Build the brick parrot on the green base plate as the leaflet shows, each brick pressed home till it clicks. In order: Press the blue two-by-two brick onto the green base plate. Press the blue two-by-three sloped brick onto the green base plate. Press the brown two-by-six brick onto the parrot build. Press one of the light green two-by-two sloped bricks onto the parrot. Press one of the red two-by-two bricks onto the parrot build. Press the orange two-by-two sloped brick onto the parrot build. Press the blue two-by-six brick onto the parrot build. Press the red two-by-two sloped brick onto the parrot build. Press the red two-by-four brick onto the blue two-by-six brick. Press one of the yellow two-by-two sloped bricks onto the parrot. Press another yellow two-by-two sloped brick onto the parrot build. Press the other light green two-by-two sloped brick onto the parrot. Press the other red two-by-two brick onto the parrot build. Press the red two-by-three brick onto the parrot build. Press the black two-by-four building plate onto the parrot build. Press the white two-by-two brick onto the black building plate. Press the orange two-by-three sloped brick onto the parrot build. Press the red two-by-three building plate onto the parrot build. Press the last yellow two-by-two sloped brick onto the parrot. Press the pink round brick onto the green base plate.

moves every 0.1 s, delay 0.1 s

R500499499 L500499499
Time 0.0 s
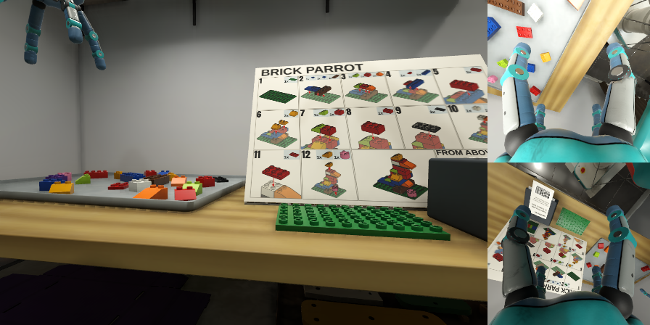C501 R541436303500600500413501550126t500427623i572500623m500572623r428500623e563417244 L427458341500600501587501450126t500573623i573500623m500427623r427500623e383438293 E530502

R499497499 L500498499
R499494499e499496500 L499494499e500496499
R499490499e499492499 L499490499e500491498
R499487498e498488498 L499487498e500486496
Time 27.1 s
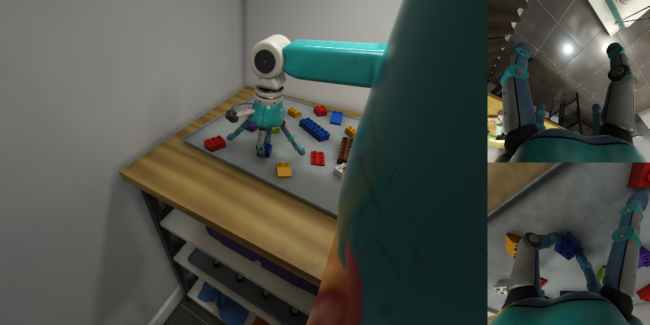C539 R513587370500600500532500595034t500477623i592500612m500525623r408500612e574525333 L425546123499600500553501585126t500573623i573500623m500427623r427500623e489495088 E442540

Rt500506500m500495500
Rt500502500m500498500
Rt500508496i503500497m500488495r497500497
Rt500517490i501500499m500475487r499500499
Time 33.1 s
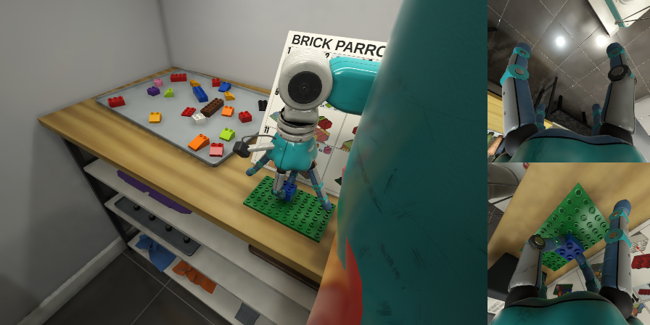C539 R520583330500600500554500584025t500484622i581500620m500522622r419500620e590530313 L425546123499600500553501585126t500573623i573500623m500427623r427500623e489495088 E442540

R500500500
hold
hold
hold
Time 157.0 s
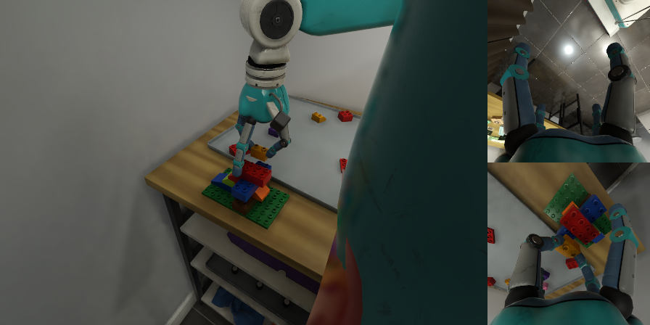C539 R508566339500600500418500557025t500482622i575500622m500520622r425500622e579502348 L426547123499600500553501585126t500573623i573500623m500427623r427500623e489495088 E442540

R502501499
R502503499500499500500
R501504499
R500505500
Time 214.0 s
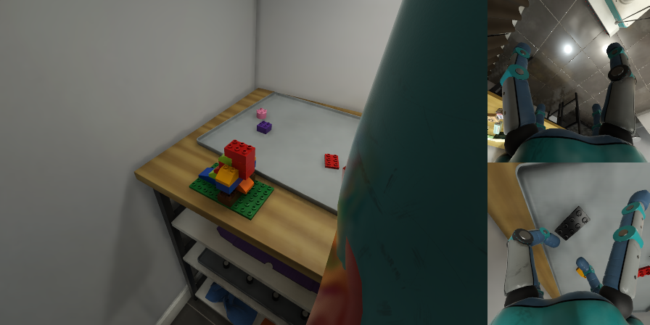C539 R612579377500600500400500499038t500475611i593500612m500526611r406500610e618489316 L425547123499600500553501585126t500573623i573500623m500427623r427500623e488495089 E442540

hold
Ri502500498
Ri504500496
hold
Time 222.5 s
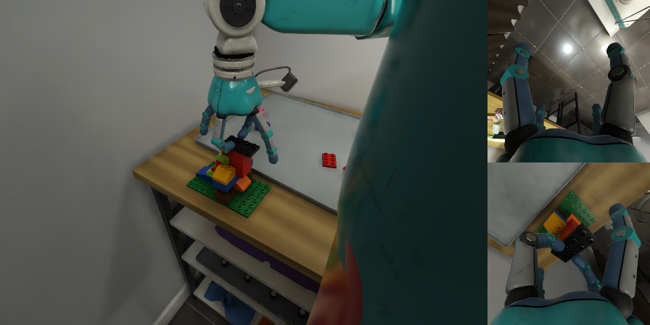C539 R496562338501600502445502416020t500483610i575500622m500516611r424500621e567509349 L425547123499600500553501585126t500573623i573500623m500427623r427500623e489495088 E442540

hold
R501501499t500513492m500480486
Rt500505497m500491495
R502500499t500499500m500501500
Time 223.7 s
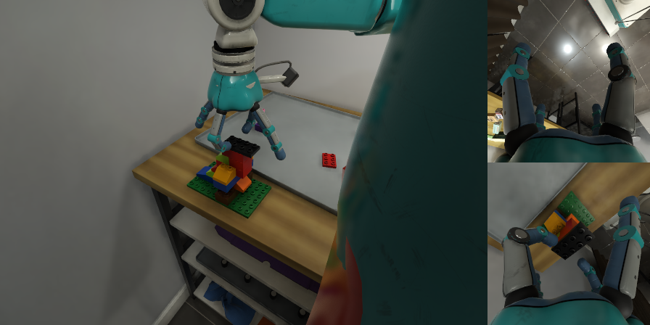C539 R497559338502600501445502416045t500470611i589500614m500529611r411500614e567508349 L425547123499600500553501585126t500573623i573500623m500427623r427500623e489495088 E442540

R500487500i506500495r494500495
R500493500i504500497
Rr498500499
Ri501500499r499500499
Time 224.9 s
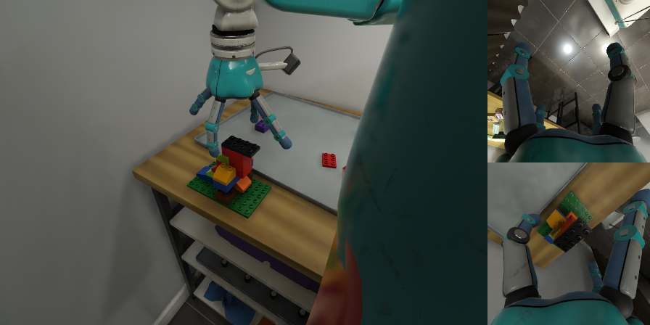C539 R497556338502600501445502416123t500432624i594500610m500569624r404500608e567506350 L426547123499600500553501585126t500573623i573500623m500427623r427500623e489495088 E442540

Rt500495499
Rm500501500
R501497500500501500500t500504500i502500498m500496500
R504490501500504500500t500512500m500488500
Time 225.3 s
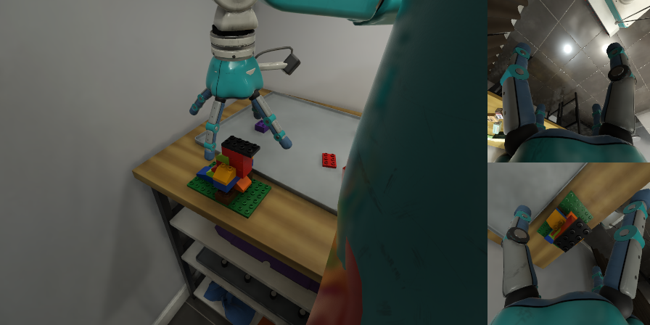C539 R497555338502600501445502417126t500428624i594500610m500571624r404500608e567506350 L426547123499600500553501585126t500573623i573500623m500427623r427500623e489495088 E442540

R510484502500509500500t500512500
R526486504499521500500t500510499m500490499
R541491506499534500500t500507499m500490499e544487489
R550494507500542500500t500505500m500489500e553485482
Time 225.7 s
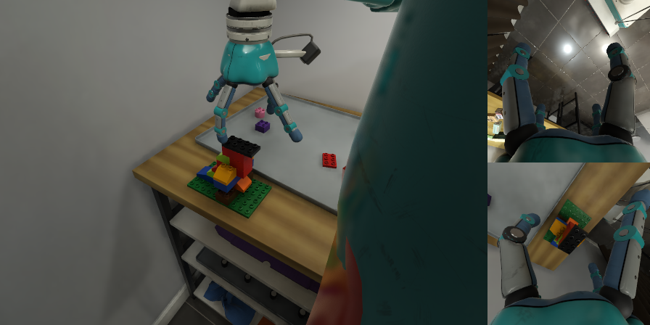C539 R507550339502600500423501437101t500443623i594500611m500557623r404500608e578501349 L426547123499600500553501585126t500573623i573500623m500427623r427500623e490495088 E442540

R553497508500546500500t500505500m500488500e556484475
R554503508500547500500t500506500m500488500e555489467
R554510508500547500500t500507500m500488500
R554522509500547500500t500508500m500488500
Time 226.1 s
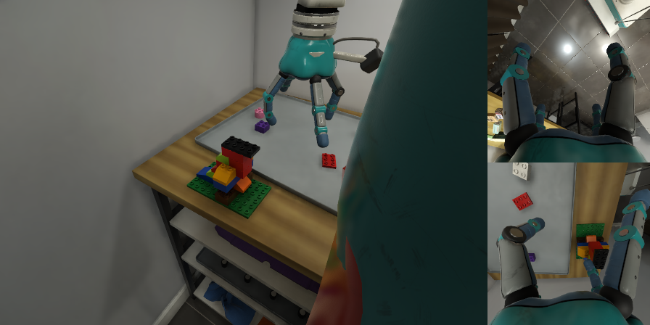C539 R530552343501600499400501501080t500450623i594500611m500543623r404500608e601497335 L425547123499600500553501585126t500573623i573500623m500427623r427500623e489495088 E442540

R554532509500547500500t500508500m500488500
R552538508500544500500t500508500m500490500
R548537507500541500500t500510500m500495500
R540532506501535500500t500512500m500496500
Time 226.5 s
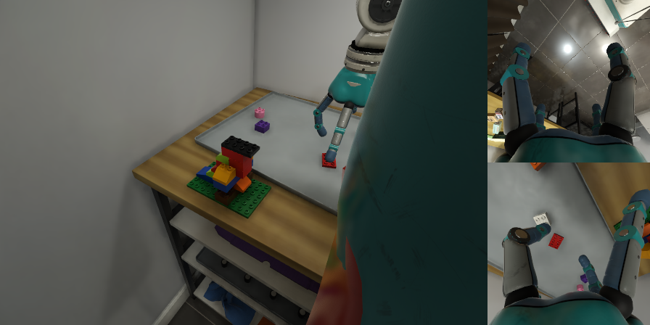C539 R552567346500600499422500562058t500460623i594500611m500531623r404500608e614502314 L425547123499600500553501585126t500573623i573500623m500427623r427500623e489495088 E442540

R533526505501528499500t500502499m500495499
R523519504500520499500t500509497i501500499m500483494r501500501
R515512503500514500500t500502499i502500498m500497499r499500500
R507506501500507500500t500512498i501500499m500488496r501500501
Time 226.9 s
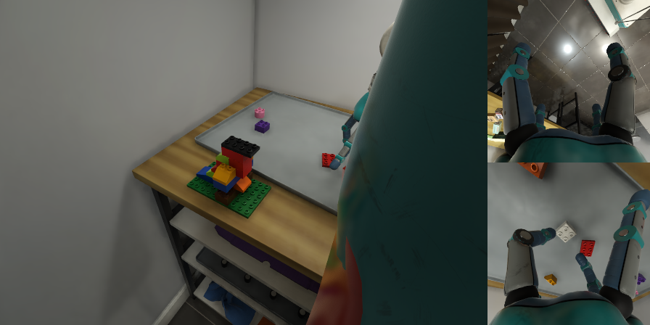C539 R563576348500600499446500584038t500469621i593500611m500521620r404500608e617506304 L425547123499600500553501585126t500573623i573500623m500427623r427500623e489495088 E442540

R502501500t500500502i503500497m500509503r499500500
R500499500t500500502i502500498
hold
R500500500t500499500
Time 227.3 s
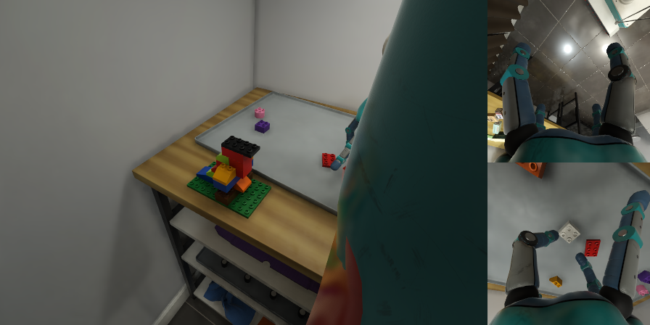C539 R563576348500600499448500585044t500471623i592500612m500528623r403500608e617506303 L425547123499600500553501585126t500573623i573500623m500427623r427500623e489495088 E442540

R500506499i502500498
R499514498500501499500i504500496
R499520498
R499522499
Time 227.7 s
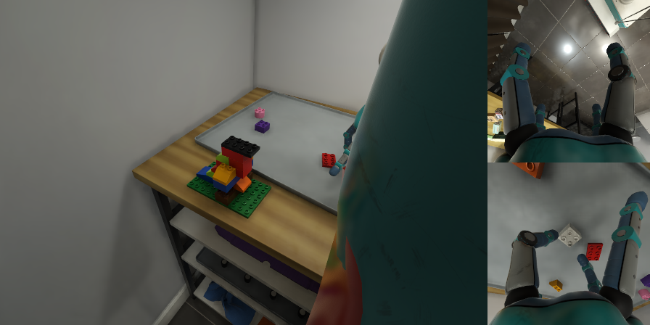C539 R563582348501600499448501586046t500470623i592500612m500530623r403500608e615509303 L425547123499600500553501585126t500573623i573500623m500427623r427500623e489495088 E442540

R500518500
R500512500
R500506500
hold
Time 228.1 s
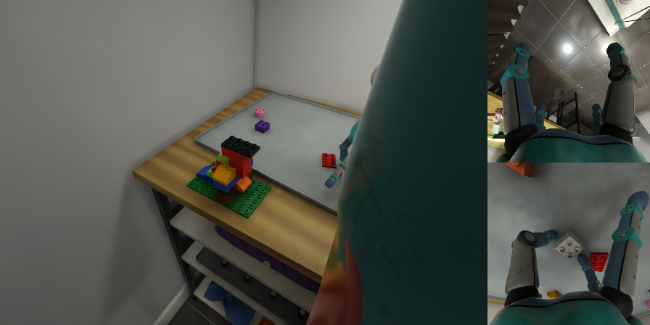C539 R563588348501600499448501586046t500470623i592500612m500530623r403500608e614512303 L425547123499600500553501585126t500573623i573500623m500427623r427500623e489495088 E442540

hold
R500499500
hold
hold
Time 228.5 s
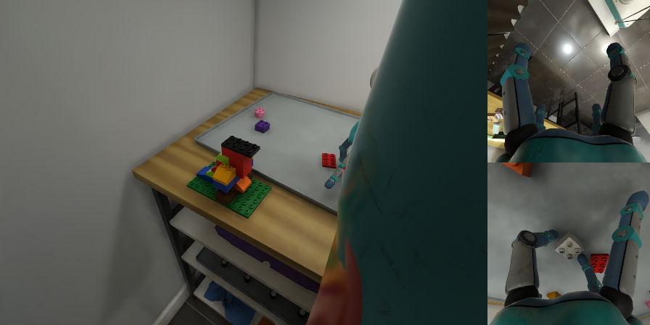C539 R563588348501600499448501586046t500470623i592500612m500530623r403500608e614512303 L425547123499600500553501585126t500573623i573500623m500427623r427500623e489495088 E442540

Rt500504500m500495500
hold
Rt500504500m500495500
Rt500504500m500495500
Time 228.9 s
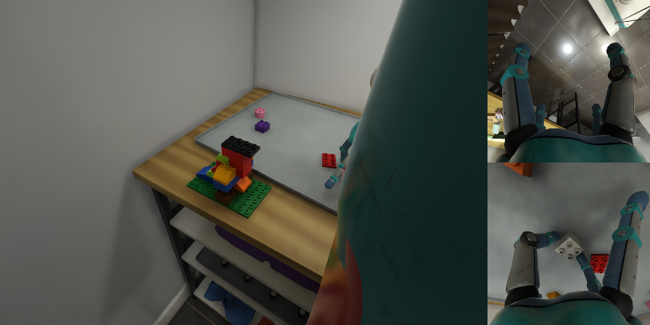C539 R563588348501600499448501586038t500474623i592500612m500526623r403500608e614512302 L425547123499600500553501585126t500573623i573500623m500427623r427500623e489495088 E442540

Rt500504500m500495500
Rt500504500m500495500
Rt500504500m500495500
Rt500504500m500495500
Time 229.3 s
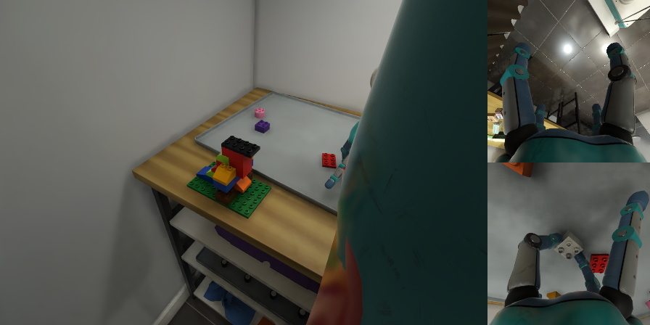C539 R563588348501600499448501586029t500478623i592500612m500521624r403500608e614512302 L425547123499600500553501585126t500573623i573500623m500427623r427500623e489495088 E442540

Rt500508496i503500497m500487494r502500502
Rt500517491i501500499m500475485r505500504
Rt500524485i498500502m500466475r505500504
Rt500523486i496500503m500468477r505500504
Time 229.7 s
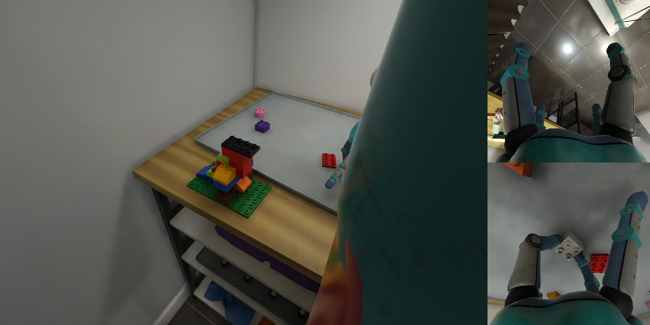C539 R563588348501600499448501586025t500480623i591500613m500519622r407500611e614512302 L425547123499600500553501585126t500573623i573500623m500427623r427500623e489495088 E442540

R500493500t500524486i496500503m500468478r505500504
R500483500i496500503r505500504e503496498
R495470501500502500500i496500502r506500504
R487457504500506500500i498500502r506500504
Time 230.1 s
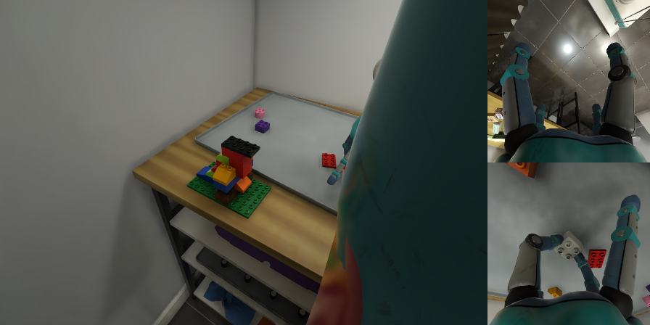C539 R562582348501600499449501586025t500480622i586500617m500519622r413500616e615510302 L425547123499600500553501585126t500573623i573500623m500427623r427500623e489495088 E442540

R474451510500512500500i498500501r506500504
R461453515500518500500i496500502r506500503
R451456518500522500500
R447458519500523500500e467501552
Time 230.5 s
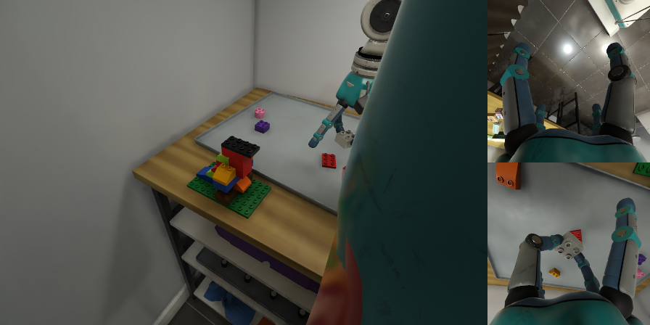C539 R547562353500600500471500596025t500480622i581500619m500519622r420500620e607512315 L425547123499600500553501585126t500573623i573500623m500427623r427500623e489495088 E442540

R446462515499524500500i496500502r504500502e468482560
R443465508500527500500e465470561
R441474494500529500500e462471553
R441487478500530501500i497500501r502500501e458484540
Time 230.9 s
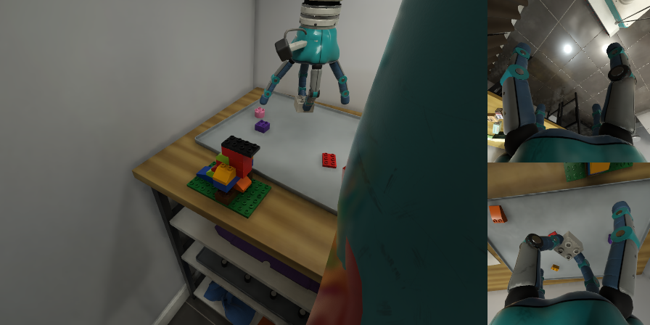C539 R523548356501600500509500600025t500480622i578500621m500519622r423500621e592502340 L426547123499600500553501585126t500573623i573500623m500427623r427500623e489495088 E442540

R445497468500529501500e454501528
R449501466500527501500e452507522
R456505470500523501500e456507516
R465509476500518501500e464511508
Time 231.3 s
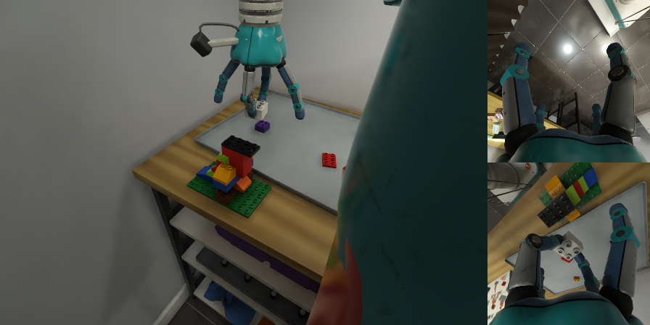C539 R501548343501600501546499589025t500480622i576500622m500519622r424500622e572503350 L426547123499600500553501585126t500573623i573500623m500427623r427500623e490495088 E442540

R478511484499512501500
R491513493
R499510498
R501505500
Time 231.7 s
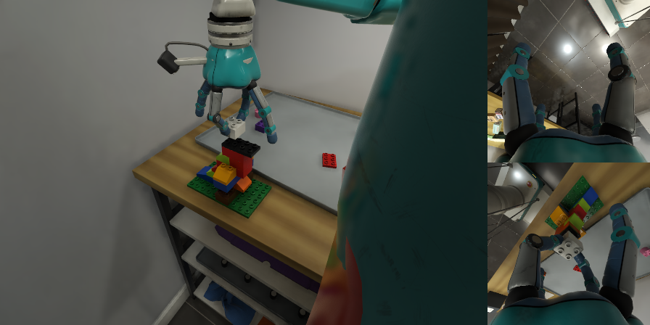C539 R495554339500600500556500583025t500480622i576500622m500519622r424500622e566508350 L426547123499600500553501585126t500573623i573500623m500427623r427500623e489495088 E442540

R500501500
R500500500
hold
hold
R500499500
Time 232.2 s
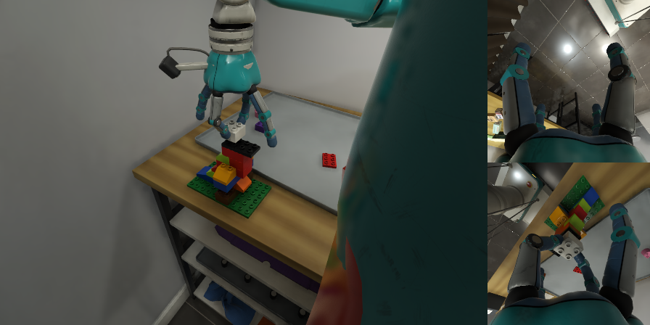C539 R495554339500600500555500583025t500480622i576500622m500519622r424500622e566508349 L425547123499600500553501585126t500573623i573500623m500427623r427500623e489495088 E442540

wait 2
R500500500
R500502501499500500500
R500504501
R500504501
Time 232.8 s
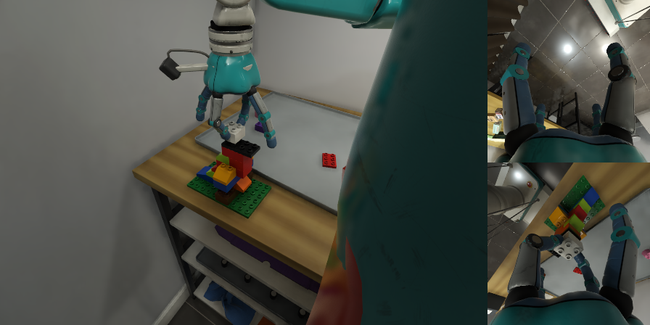C539 R495556339500600499555501583025t500480622i576500622m500519622r424500622e567508349 L425547123499600500553501585126t500573623i573500623m500427623r427500623e489495088 E442540

R500502500
R500502500
R500502500
R500503500
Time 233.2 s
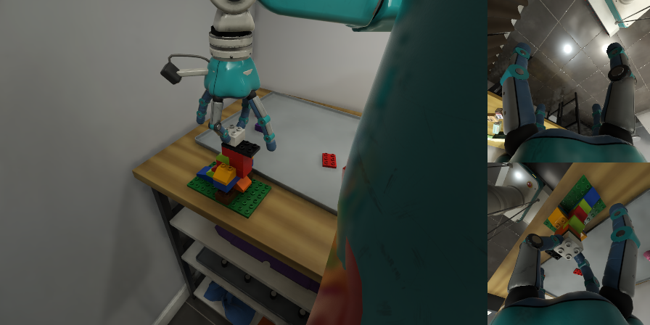C539 R495557339500600499555501583025t500480622i576500622m500519622r424500622e567509349 L425547123499600500553501585126t500573623i573500623m500427623r427500623e489495088 E442540

R500505500
R500506500
R501508500
R501510500
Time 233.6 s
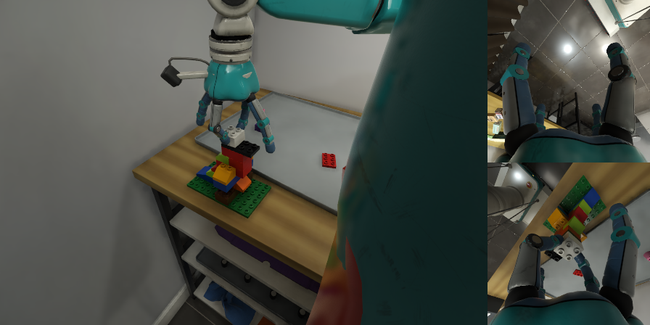C539 R495558339499600499555501583025t500480622i576500622m500519622r424500622e567509349 L425547123499600500553501585126t500573623i573500623m500427623r427500623e489495088 E442540

R500510500
R500512500
R500499501
hold
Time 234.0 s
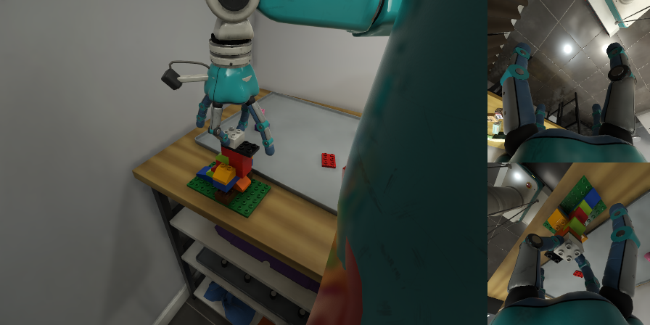C539 R495558340499600499555501583025t500481622i576500622m500519622r424500622e566509349 L425547123499600500553501585126t500573623i573500623m500427623r427500623e489495088 E442540

hold
hold
hold
hold
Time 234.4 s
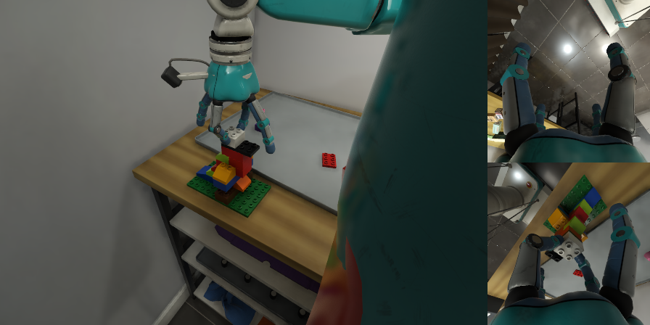C539 R495558340500600499555501583025t500481622i576500622m500519622r424500622e567509349 L425547123499600500553501585126t500573623i573500623m500427623r427500623e489495088 E442540

R500500498t500512494m500481491
R500499498t500501500m500499500
R500498498t500498500m500501500
R500497499t500497500m500502500
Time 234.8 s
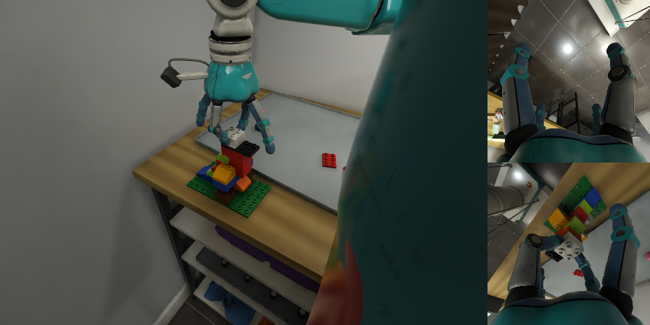C539 R495558339500600499555501583028t500479622i576500622m500522623r424500622e566509348 L426547123499600500553501585126t500573623i573500623m500427623r427500623e489495088 E442540

R500496499t500497500m500503500
R500494500t500494500i506500497m500507500r494500497
R500487500t500494501i513500493r488500493
R502480501500498500500i514500492r487500492
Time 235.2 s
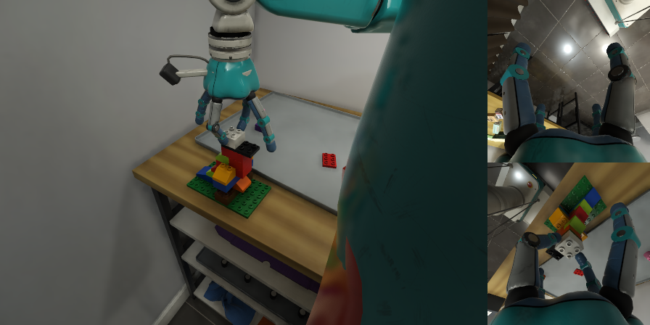C539 R495555339500600499555501583040t500474622i581500619m500527623r419500619e566508349 L426547123499600500553501585126t500573623i573500623m500427623r427500623e489495088 E442540

R511475503500488500500t500497500i513500491r487500492
R520475505500477500500t500498500i509500493r490500493
R525482506500471500500i506500495m500501500r493500495
R525491506500468500500i504500497r496500497
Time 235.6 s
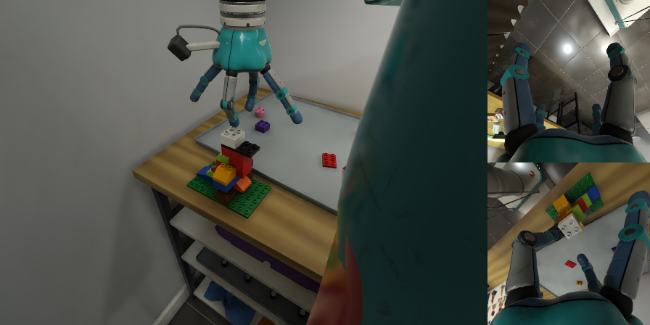C539 R502546341500600499530501596045t500471623i594500610m500529623r406500610e573499352 L425547123499600500553501585126t500573623i573500623m500427623r427500623e489495088 E442540

R522496505500472500500
R518497504500477500500
R513498503500483500500r499500499
R508499502500489500500
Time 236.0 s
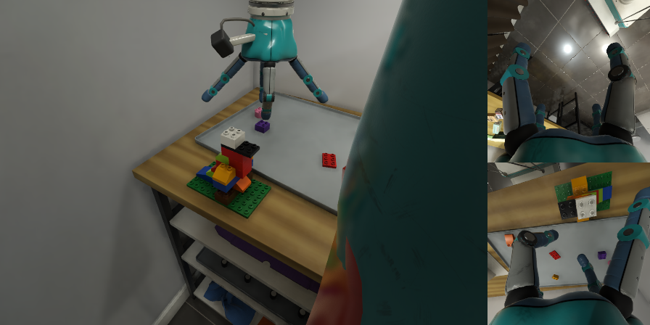C539 R510545343500600499495501600045t500471623i596500608m500529623r405500610e581490351 L425547123499600500553501585126t500573623i573500623m500427623r427500623e489495088 E442540

R504499501500495500500
hold
R501499500
hold
B499500500
